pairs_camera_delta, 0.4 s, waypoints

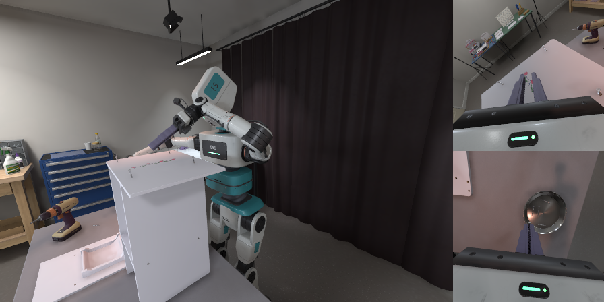R -660 316 1350, 2 99 17, -59 -12 80, 2. L -280 -19 721, -68 66 -31, -27 16 95, 18. Base. Camera 703, -3 -98 -22

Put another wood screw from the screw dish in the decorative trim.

R: position x=+68 y=-89 z=-76 rotation rx=-22.3 ry=-17.9 rz=-2.1 grip=-2 | L: position x=+0 y=+0 z=+0 | base forward=+0 left=+0 turn_left=+0.0
